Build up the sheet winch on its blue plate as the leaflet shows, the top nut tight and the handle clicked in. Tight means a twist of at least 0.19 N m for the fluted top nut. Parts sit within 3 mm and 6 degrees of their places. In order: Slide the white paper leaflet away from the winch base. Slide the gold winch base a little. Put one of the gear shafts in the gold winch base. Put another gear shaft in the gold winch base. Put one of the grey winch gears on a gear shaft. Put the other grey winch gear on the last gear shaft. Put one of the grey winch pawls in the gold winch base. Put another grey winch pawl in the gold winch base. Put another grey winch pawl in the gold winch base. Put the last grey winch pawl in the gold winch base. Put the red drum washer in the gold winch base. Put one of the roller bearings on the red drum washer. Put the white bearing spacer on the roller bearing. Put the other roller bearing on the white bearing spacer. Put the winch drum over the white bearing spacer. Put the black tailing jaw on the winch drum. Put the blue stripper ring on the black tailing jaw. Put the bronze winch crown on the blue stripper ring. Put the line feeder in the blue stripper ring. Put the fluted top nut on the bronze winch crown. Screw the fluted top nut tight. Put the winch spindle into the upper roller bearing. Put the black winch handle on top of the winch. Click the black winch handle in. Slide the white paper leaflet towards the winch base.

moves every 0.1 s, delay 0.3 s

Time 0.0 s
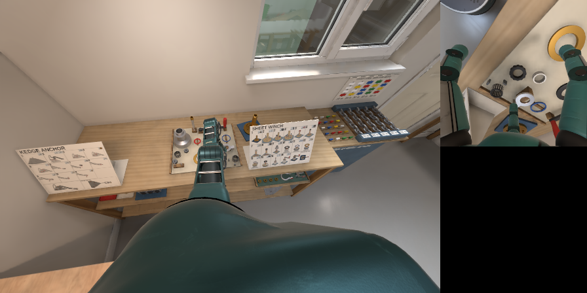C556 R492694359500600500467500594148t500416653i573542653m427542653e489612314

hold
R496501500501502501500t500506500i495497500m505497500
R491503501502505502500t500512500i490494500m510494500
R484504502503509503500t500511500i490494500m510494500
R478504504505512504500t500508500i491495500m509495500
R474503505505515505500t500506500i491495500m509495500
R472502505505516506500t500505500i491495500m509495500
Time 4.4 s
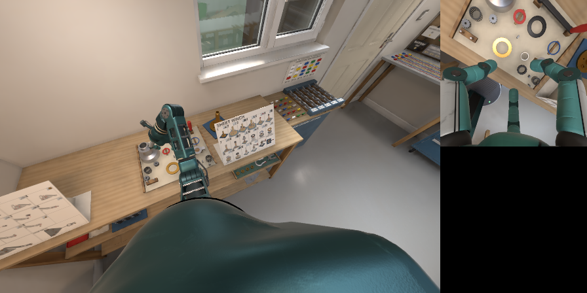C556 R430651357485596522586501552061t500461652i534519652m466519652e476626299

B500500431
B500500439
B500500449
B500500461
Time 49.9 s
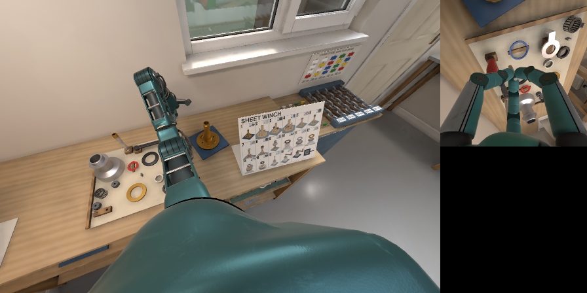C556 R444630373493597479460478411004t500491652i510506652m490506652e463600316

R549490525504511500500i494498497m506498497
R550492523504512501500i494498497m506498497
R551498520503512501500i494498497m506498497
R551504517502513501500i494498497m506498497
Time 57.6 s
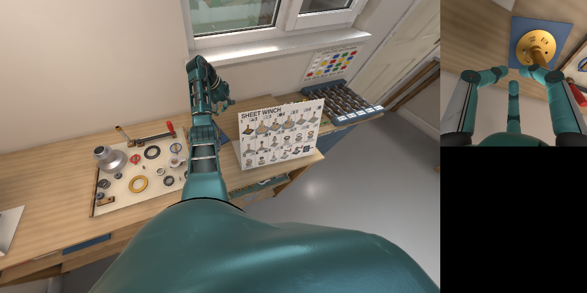C556 R496626392502599510401504485021t500481652i516510652m484509652e485596320

B495500505
B501500512
B502500523
R499499499 B500500534
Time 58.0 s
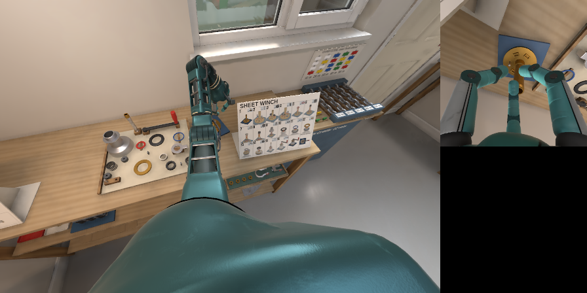C556 R496626393502599511401504485021t500481652i516510652m484509652e484596325

R499498498 B500500543
B500500552
R498500500 B500500560
B500500567
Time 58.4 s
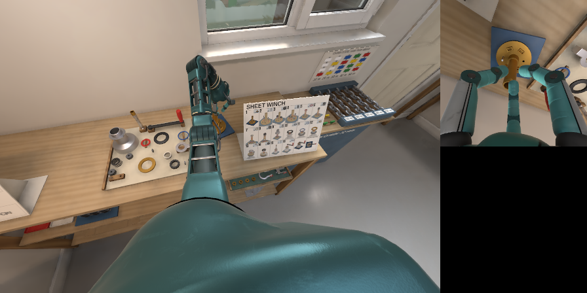C556 R496626392502599510401504485021t500481652i516510652m484509652e482596323

B500500573
B500500578
B500500582
B500500584
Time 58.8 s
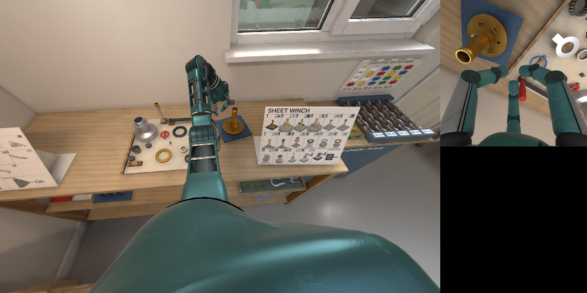C556 R496626392502599510401504485021t500481652i516510652m484509652e481596322

R499500500 B500500585
B500500586
B500500584
B500500581
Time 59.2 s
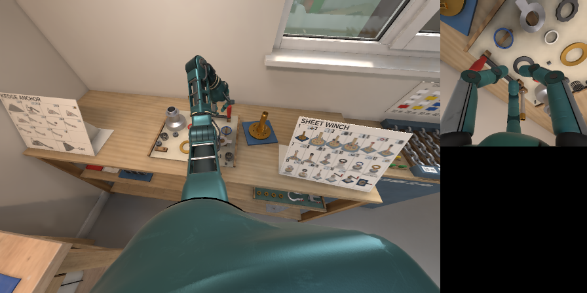C556 R496626392502599510401504485021t500481652i516510652m484509652e481596323

B500500577
R501500500 B500500572
B500500566
R501500500 B500500558
